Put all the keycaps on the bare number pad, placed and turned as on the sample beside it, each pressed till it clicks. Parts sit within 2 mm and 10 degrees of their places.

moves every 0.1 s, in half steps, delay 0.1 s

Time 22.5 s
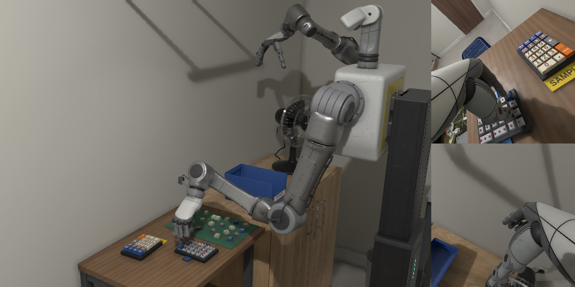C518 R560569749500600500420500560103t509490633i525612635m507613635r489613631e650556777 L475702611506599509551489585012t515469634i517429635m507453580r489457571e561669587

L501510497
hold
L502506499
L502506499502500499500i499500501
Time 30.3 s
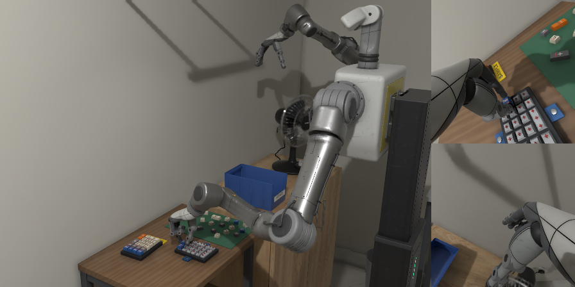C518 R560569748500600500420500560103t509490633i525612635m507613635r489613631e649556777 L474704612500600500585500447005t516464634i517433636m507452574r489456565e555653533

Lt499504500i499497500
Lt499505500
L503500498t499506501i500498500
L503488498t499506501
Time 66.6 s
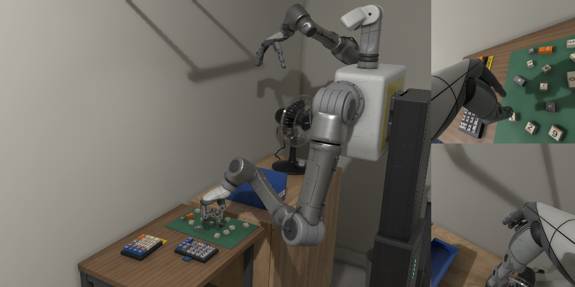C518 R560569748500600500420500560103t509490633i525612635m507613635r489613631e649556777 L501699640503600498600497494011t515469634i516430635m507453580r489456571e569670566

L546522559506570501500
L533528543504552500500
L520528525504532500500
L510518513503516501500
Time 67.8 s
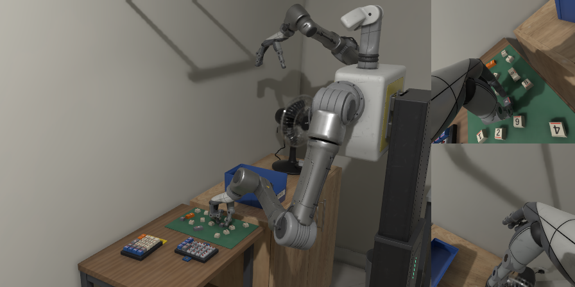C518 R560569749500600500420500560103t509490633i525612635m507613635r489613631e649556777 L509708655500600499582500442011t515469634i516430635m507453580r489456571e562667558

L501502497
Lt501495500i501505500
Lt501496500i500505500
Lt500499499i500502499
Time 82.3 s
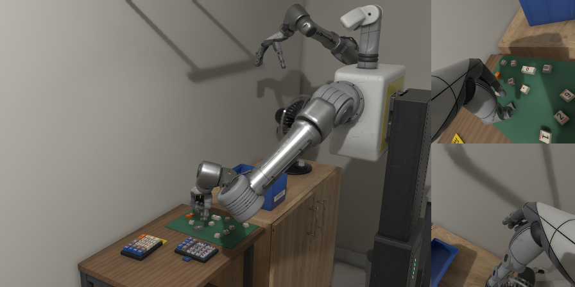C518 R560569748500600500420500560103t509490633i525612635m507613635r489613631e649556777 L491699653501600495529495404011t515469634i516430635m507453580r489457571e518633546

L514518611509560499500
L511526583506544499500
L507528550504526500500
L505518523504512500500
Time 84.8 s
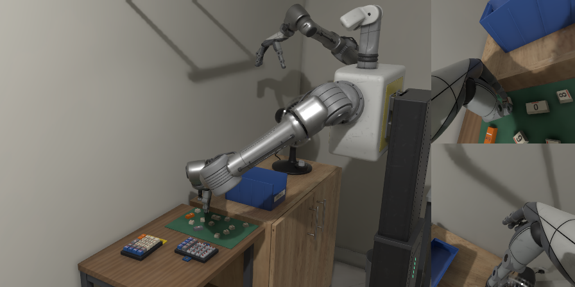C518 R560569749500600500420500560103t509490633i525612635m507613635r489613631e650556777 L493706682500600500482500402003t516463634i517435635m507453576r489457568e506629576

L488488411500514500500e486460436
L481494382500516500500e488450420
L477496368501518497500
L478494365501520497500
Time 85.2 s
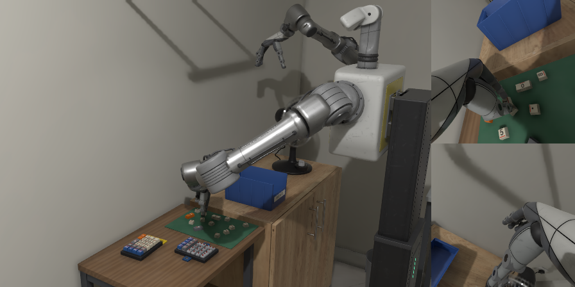C518 R560569749500600500420500560103t509490633i525612635m507613635r489613631e650556777 L490703664499600500474500404003t516463635i517435636m507452573r489456565e504621562

L479484367499520498500
L480478369499518498500
L482484368499518498500
L479492367499520498500
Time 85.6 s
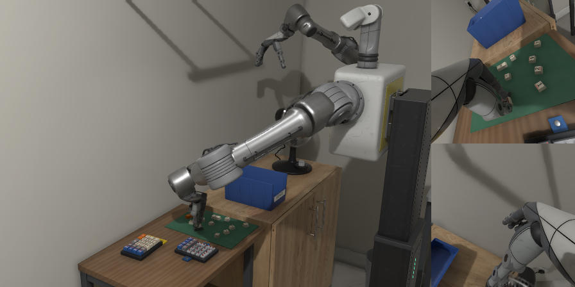C518 R560569748500600500420500560103t509490633i525612635m507613635r489613631e650556777 L486701636499600501460500408003t516463635i517435636m507453573r489456565e506610543

L481498373499520498500
L482502387499518498500t500494498m500500499
L486508417497512499500e507488481
L492510449497506499500
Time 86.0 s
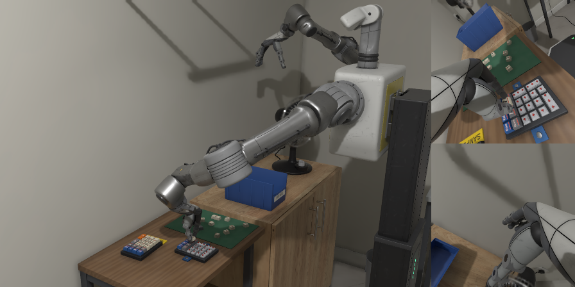C518 R560569748500600500420500560103t509490633i525612635m507613635r489613631e650556777 L481700609499600501448501415003t516463635i517435636m507452573r489456565e511604530

L499506475
L502502492499502498500
hold
hold
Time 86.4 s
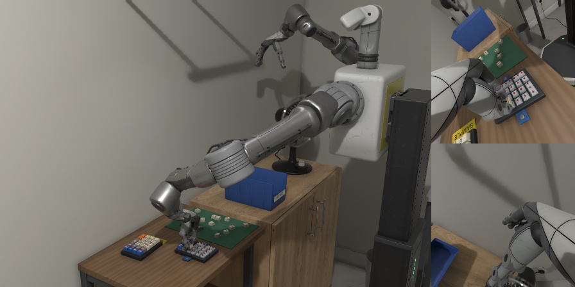C518 R560569748500600500420500560103t509490633i525612635m507613635r489613631e650556777 L480702602500600500445500416003t516463634i517435636m507452573r489456565e512603529

L500502500500498500500t500494498
L500508500500496500500t500494498
L502512499t500494498
L503514501t500494499
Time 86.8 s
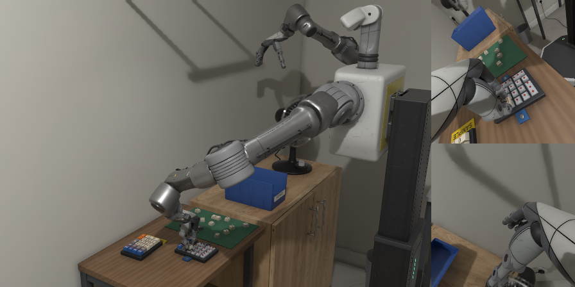C518 R560569748500600500420500560103t509490633i525612635m507613635r489613631e650556777 L480703602500600500446501416003t516463634i517435636m507452573r489456565e512604529

L503508501t500494499
L502502499t500496499i501505499
Lt500498499i500501499
Lt500500499i500499500
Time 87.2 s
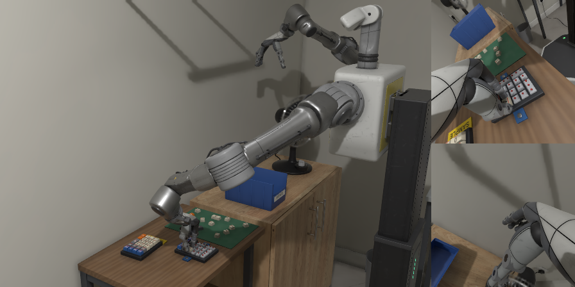C518 R560569748500600500420500560103t509490633i525612635m507613635r489613631e650556777 L480705602500600500446501416003t516463635i517435636m507452572r489456565e512605530

Lt500501500
L503496501t500501500i500499500
Lt500501500i500498500
Lt499503500i499496500
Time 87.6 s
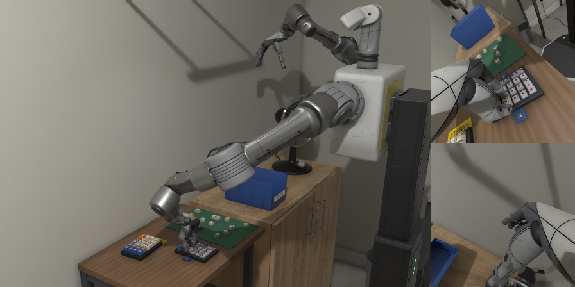C518 R560569748500600500420500560103t509490633i525612635m507613635r489613631e650556777 L480705602500600500446500416005t516465634i517435636m507452572r489456565e512605530

Lt499504500i499494500m500500502r500500502
Li499493500m500501504r500501504
L503486501i499493500m499500506r500501505
L502474499498500501500m499500505
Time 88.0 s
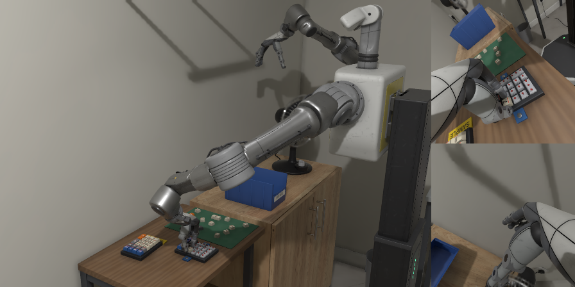C518 R560569748500600500420500560103t509490633i525612635m507613635r489613631e649556777 L480705602500600500446500416009t515468634i517433635m507453574r489456567e512605530

L494476490490500506500i499499501r500500502
L486488481481500512500i500502500m500500502r500500501
L488500484485500509500i500503500r500500501
L495506491
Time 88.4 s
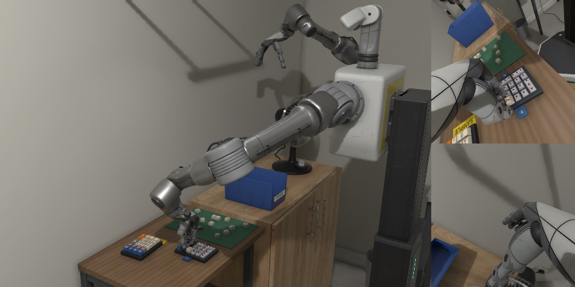C518 R560569748500600500420500560103t509490633i525612635m507613635r489613631e650556777 L478701600496600493447492416013t515469634i516427636m507453579r489457570e511601529

L499510498
L502512499i500501500
L502508499
hold
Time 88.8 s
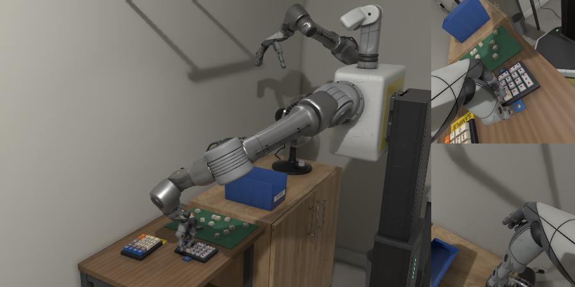C518 R560569748500600500420500560103t509490633i525612635m507613635r489613631e650556777 L477703599494599491447489416011t515469634i517430635m507453580r489457571e511601529

hold
hold
L502496496
L504484500
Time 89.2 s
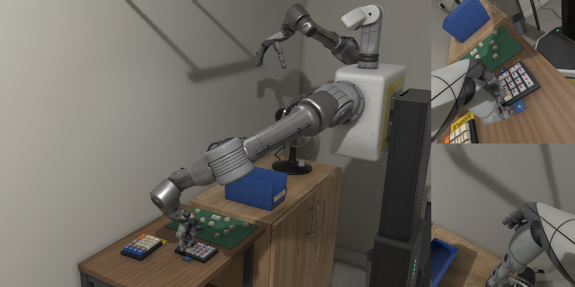C518 R560569748500600500420500560103t509490633i525612635m507613635r489613631e649556777 L477703599495599491447489416011t515469634i517431635m507453580r489457571e511602529

L512476519501500502500
L524476539503500501500e491490508
L543484570503498498500
L557494596503498498500
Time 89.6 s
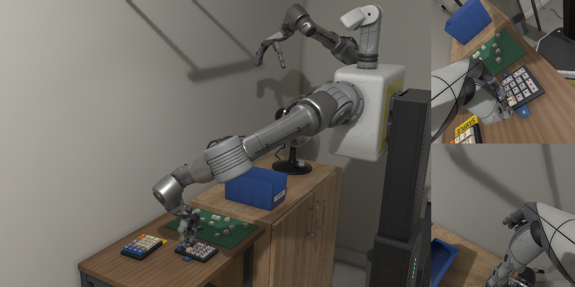C518 R560569748500600500420500560103t509490633i525612635m507613635r489613631e649556777 L479699603494599492447490416011t515469634i516430635m507453580r489457571e510599529

L563498607505498497500
L564498608505498497500
L563496607505498497500
L565498606505498497500
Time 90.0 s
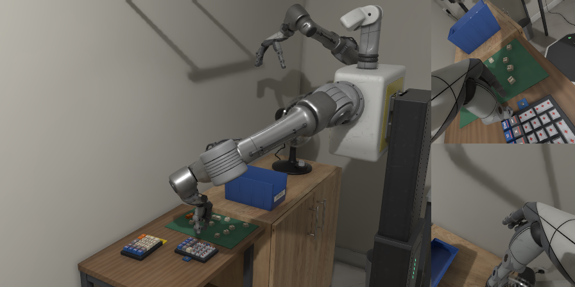C518 R560569748500600500420500560103t509490633i525612635m507613635r489613631e649556777 L492699625497600494448493415011t515469634i516430635m507453580r489457571e507606537

L563498607506498499500e488542561
L563500607506498499500
L560510601506496499500
L556522590506498499500
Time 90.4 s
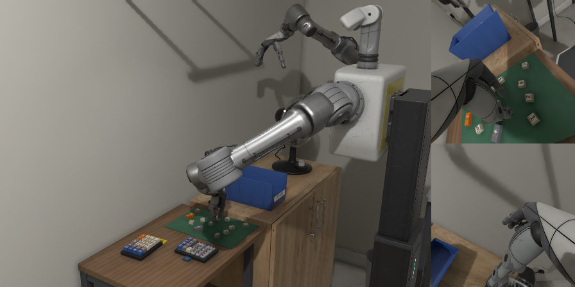C518 R560569748500600500420500560103t509490633i525612635m507613635r489613631e649556777 L505699649499600497449497414011t515469634i516430635m507453580r489457571e505615550

L542530564
L526530538503498501500
L512520516
hold
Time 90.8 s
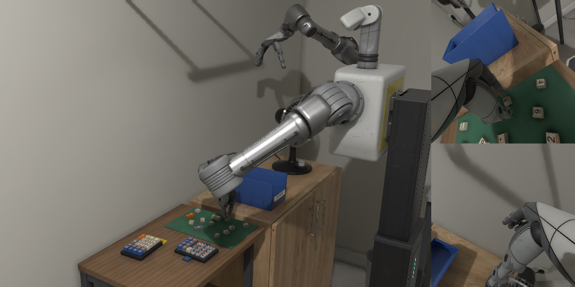C518 R560569749500600500420500560103t509490633i525612635m507613635r489613631e649556777 L514704664500600499450499413011t515469634i516430635m507453580r489457571e507626561

hold
hold
hold
hold
L500506507
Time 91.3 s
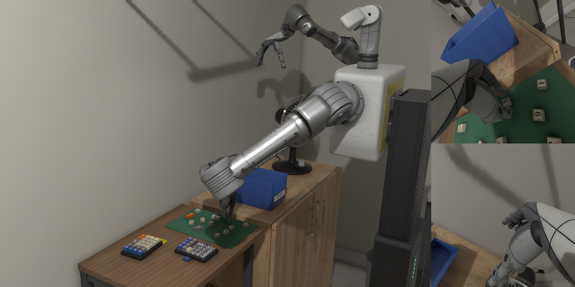C518 R560569748500600500420500560103t509490633i525612635m507613635r489613631e650556777 L515705665500600500451500413011t515469634i516430635m507453580r489457571e507626562

L499514514
L501516513
L501512506t501498500i500502500
L501506502t501495500i500505500
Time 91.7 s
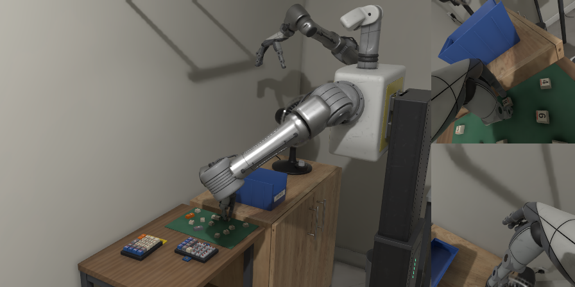C518 R560569748500600500420500560103t509490633i525612635m507613635r489613631e650556777 L515708667500600500451500413011t515469634i516430635m507453580r489457571e508628565

L502502499t501495500
Lt501495500i501505500
Lt501495500i501505500
Lt500498499i500503499
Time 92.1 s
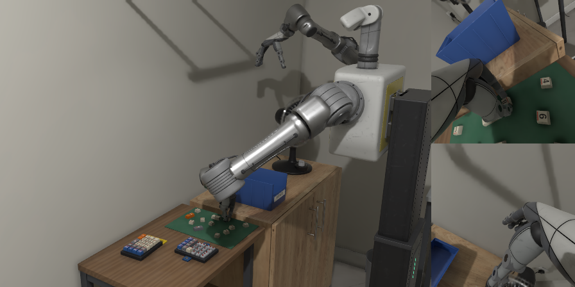C518 R560569748500600500420500560103t509490633i525612635m507613635r489613631e650556777 L515709668500600500451500413005t516465635i517434636m507453580r489457571e508629565

Lt500495498i500505498m500500498r500500498
L501498497m500500496r500500497
L501484497t501493499i501506499r500500497
L499472494m500500497r500500497
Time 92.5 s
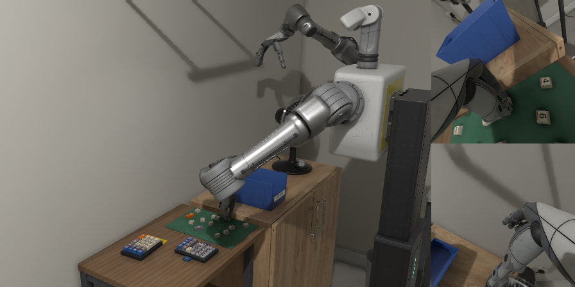C518 R560569748500600500420500560103t509490633i525612635m507613635r489613631e650556777 L515709667500600500451500413004t516464634i517435635m507453577r489457569e508629565

L491472477m500500497r500500497
L479478454
L459488417501502497500m500500497r500499498
L443494389501504497500
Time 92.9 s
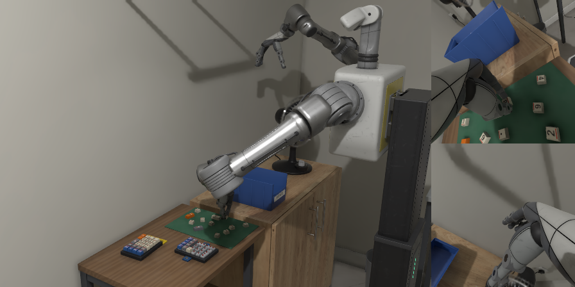C518 R560569749500600500420500560103t509490633i525612635m507613635r489613631e650556777 L511704661499600500450500413003t516463635i517435636m507452574r489456566e506624560

L438492376500504500500
L438488374500504500500
L438482376499504498500
L439480378497504499500
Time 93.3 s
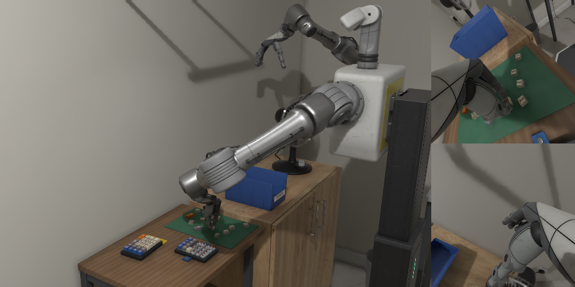C518 R560569748500600500420500560103t509490633i525612635m507613635r489613631e650556777 L497702634500600501448501415003t516463635i517435636m507452573r489455565e507613542

L440488384497504499500
L445500393499504498500e511472468
L461508421
L477510451
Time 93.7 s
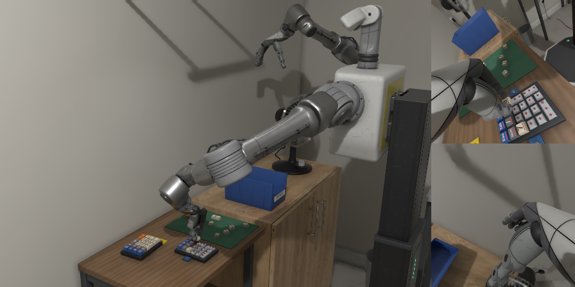C518 R560568748500600500420500560103t509490633i525612635m507613635r489613631e650556777 L485700610500600501446501416003t516463635i517435636m507452573r489455565e510604531

L491506477498502501500
hold
hold
L503498501
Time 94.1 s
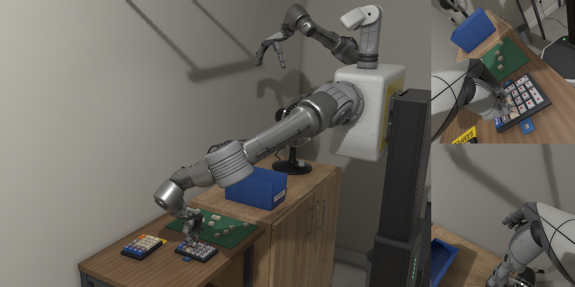C518 R560569748500600500420500560103t509490633i525612635m507613635r489613631e650556777 L483702606500600500445500417003t516463635i517435636m507452573r489455565e511603530

hold
L500502500500498500500
L501506502
L503508501
L502506499
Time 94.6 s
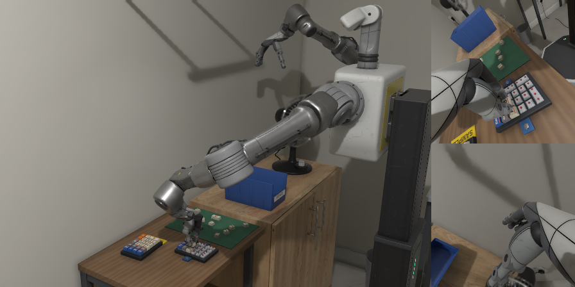C518 R560569748500600500420500560103t509490633i525612635m507613635r489613631e649556777 L482702606500600500446500416003t516463635i517435636m507452573r489455565e511604530

L502504499
Lt501496499i501505499
Lt500499500i500502500
Lt500501500i500499500
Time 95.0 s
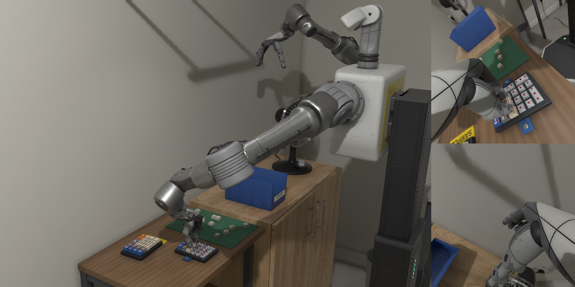C518 R560569748500600500420500560103t509490633i525612635m507613635r489613631e649556777 L482703606500600500446500416003t516463635i517435636m507452573r489455565e511604530

hold
L502502499t500502500
Li500499499
Lt499505500i499497499
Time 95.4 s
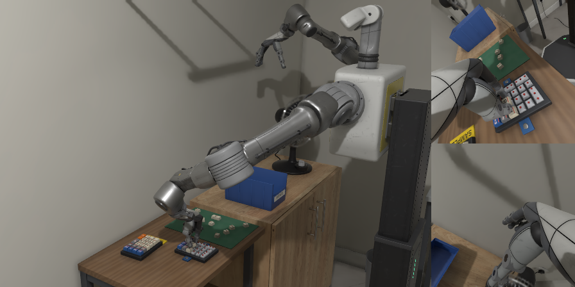C518 R560569748500600500420500560103t509490633i525612635m507613635r489613631e649556777 L483703606500600500446500416004t516463635i517433636m507452573r489455565e511604530

Lt499508500i499494499m500500502r500500502
L502500499t499508500i499496500m500501504r500501504
L502492499t499508500i500499500m500502504r500501505
L501482497498500501500t499506500m500501504r500501504
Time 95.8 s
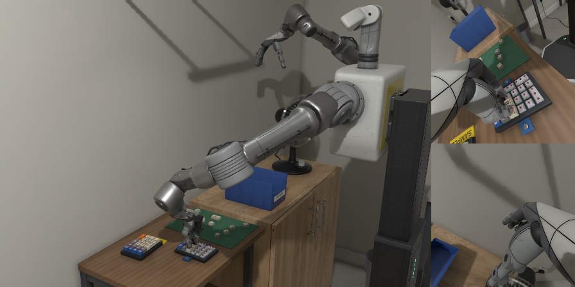C518 R560569748500600500420500560103t509490633i525612635m507613635r489613631e649556777 L482703607500600500446500416011t516468634i516429635m507453574r489456567e511604530

L493484488490500506500t500499500
L486492481483500511500
L489500486486500508500t501496500m500499502r500500501
L496506493
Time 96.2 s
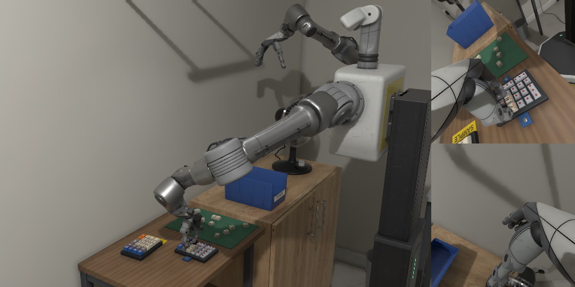C518 R560569748500600500420500560103t509490633i525612635m507613635r489613631e650556777 L480701604496600493446492416013t515471634i517429635m507454578r489457570e510601530

L501512497t500499500
L502512499
L503508498
hold
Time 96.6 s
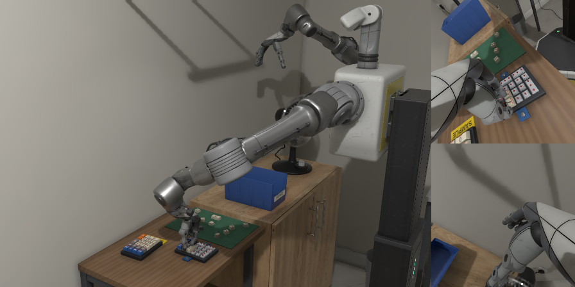C518 R560569748500600500420500560103t509490633i525612635m507613635r489613631e649556777 L480703603494599491446489416011t515469634i517431635m507453580r489457571e510602530

hold
Li499499501
L502504496i499498501
L502494496
L503484501498498501500
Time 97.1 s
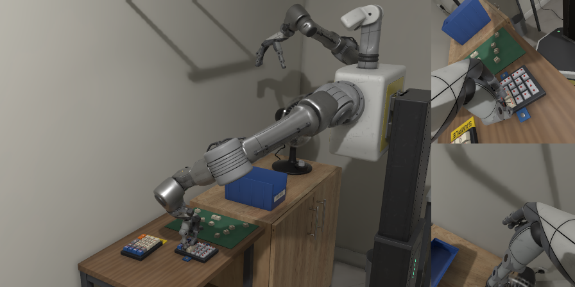C518 R560569748500600500420500560103t509490633i525612635m507613635r489613631e649556777 L480703603494599491446490416010t515469634i516431635m507453580r489457571e510602530

L505478520500494500500
L511476545502488499500
L516484579504476500500i500501500e485508526
L520494608506468499500
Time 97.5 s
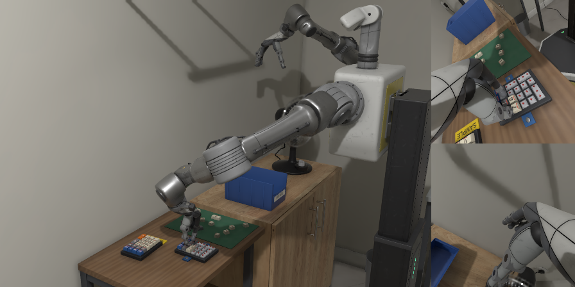C518 R560569748500600500420500560103t509490633i525612635m507613635r489613631e649556777 L481699607495599491450490414011t515469634i516429636m507453580r489457571e510601531

L525498621506466499500
L526498622506464499500
L526498622509464499500
L526498622510464501500
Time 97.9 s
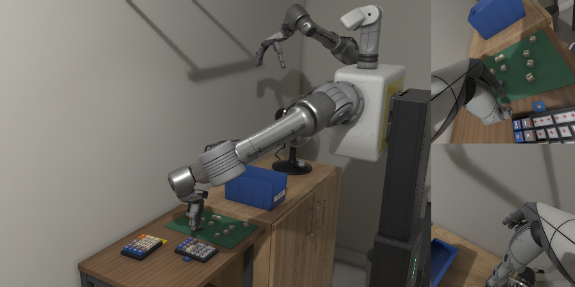C518 R560569748500600500420500560103t509490633i525612635m507613635r489613631e649556777 L485699632499600493473493404011t515469634i516430636m507453580r489457571e506608540

L526508615508466502500
L525520605508468502500
L518530576506476501500
L511532545504486502500
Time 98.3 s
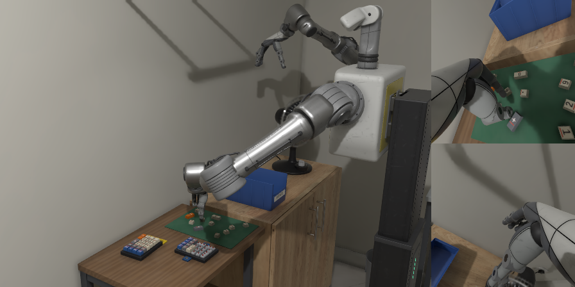C518 R560569748500600500420500560103t509490633i525612635m507613635r489613631e649556777 L490701657501600498498498400011t515469634i516430636m507453580r489457571e508623552

L506520522
L503508505
L501500497501498502500
hold
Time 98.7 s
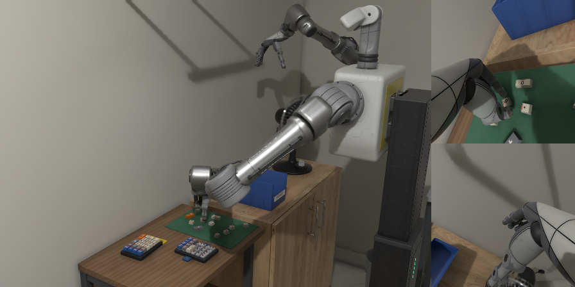C518 R560569748500600500420500560103t509490633i525612635m507613635r489613631e650556777 L491705664500600500504500400011t515469634i516430636m507453580r489457571e511631557

hold
L497508507
L491516512
L493514511
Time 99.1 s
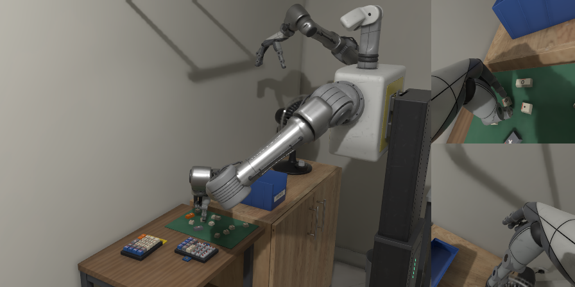C518 R560569748500600500420500560103t509490633i525612635m507613635r489613631e650556777 L491706664500600500505500400011t515469634i516430636m507453580r489457571e512631557

L496510505t500499500i500504500
L500506500t501495500i501507500
L502504499
Lt501496500i501506499
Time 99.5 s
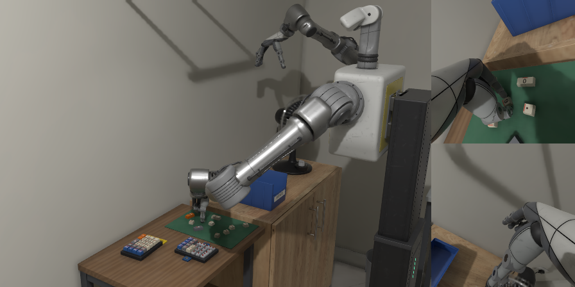C518 R560569748500600500420500560103t509490633i525612635m507613635r489613631e650556777 L490709666500600500505500400008t516468634i516433636m507453580r489457571e512632560

Lt500499500
Lt500495499i501507498m500500499r500500498
L501500497500502500500m500500497r500500497
Lt501494498i501507498m500500496r500500497
Lr500500497
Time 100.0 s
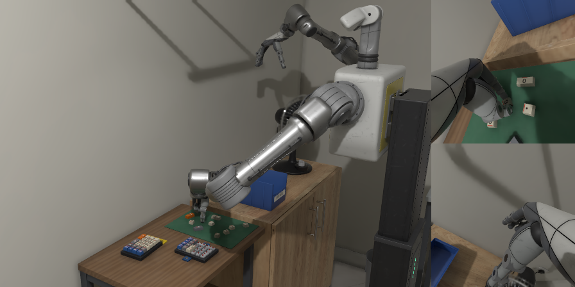C518 R560569748500600500420500560103t509490633i525612635m507613635r489613631e650556777 L490709666500600500505500400004t516466635i517437636m507453579r489457570e512632560

L502496499m500500497r500500497
L502484499t500495499m500500497r500499497
L502472496500496500500
L501472486500484500500
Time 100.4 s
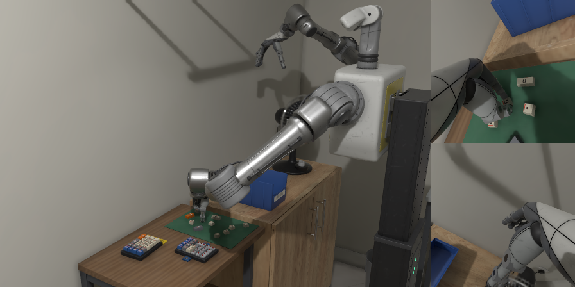C518 R560569748500600500420500560103t509490633i525612635m507613635r489613631e650556777 L490708666500600500504500400004t516465634i517437636m507453575r489456566e511632560

L500478474500468500500
L499488456500444500500
L498496440500424500500
L497498431501414502500
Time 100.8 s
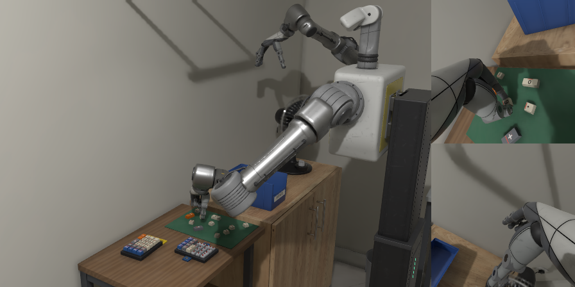C518 R560569748500600500420500560103t509490633i525612635m507613635r489613631e650556777 L489704661501600500529499404004t516466634i517438636m507453573r489456565e518637553

L496496429499410503500
L496494432499410503500
L496490432498410501500
L496488432497412502500
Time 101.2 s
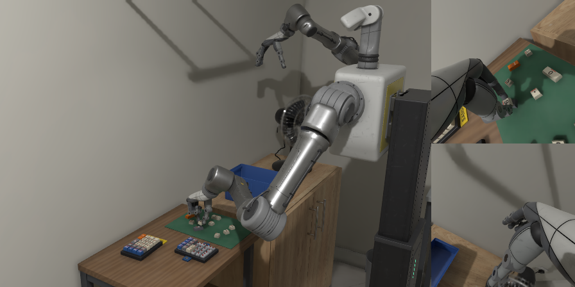C518 R560568748500600500420500560103t509490633i525612635m507613635r489613631e650556777 L488702646501600501581500441004t516466634i517438636m507453573r489456565e539652547

L497490431497412502500
L497490431498410501500e551538548
L496492432498410501500e538532554
L497496434496412500500e532528563
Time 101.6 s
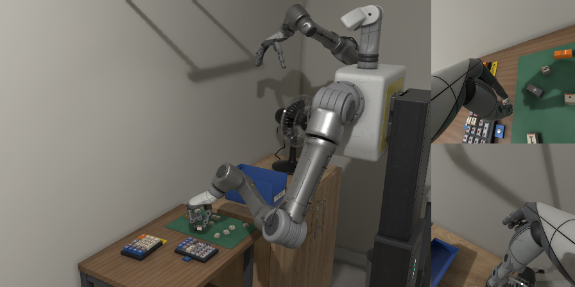C518 R560569748500600500420500560103t509490633i525612635m507613635r489613631e649556777 L487700631501600502600499504004t516466634i517438636m507453573r489456565e554662553

L497500434496412500500e527524566
L498504436496416500500i501505499m500500499r500499499e518518564
L499508442497424499500e511514559
L499508456497444499500
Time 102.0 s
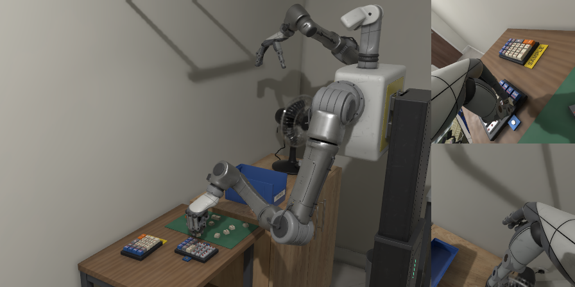C518 R560569749500600500420500560103t509490633i525612635m507613635r489613631e649556777 L486700617500600501577499563004t516466634i517438636m507453573r489456565e561668565

L500508474497464499500
L500506488497482499500
hold
hold
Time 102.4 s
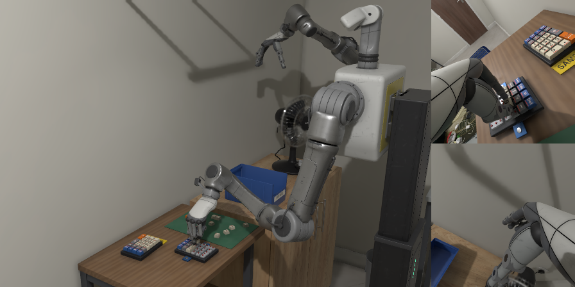C518 R560569748500600500420500560103t509490633i525612635m507613635r489613631e649556777 L485702610500600501555500584004t516466634i517438636m507453573r489455564e562669572

hold
L500502496500498500500
L500504496500496500500
L499506498500496500500
